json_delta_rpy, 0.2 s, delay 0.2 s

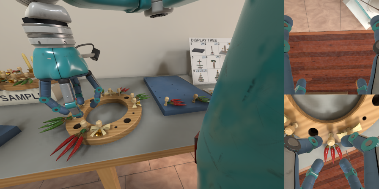R 361 -129 103, -1 0 -100, -90 44 1, 39, tips 0 -27 123, 27 0 123, 0 26 123, -27 0 123. L 304 347 338, 0 0 -100, 0 -100 0, 126, tips 0 73 123, 73 0 123, 0 -73 123, -73 0 123. Base. Head -53 29. Camera 132 -72 235, 53 -70 -48, -80 -61 0

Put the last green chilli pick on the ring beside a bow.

{"right": {"position": {"x": 3.5, "y": -26.0, "z": 0.5}, "rotation": {"roll": 0.0, "pitch": 0.0, "yaw": -16.8}}}
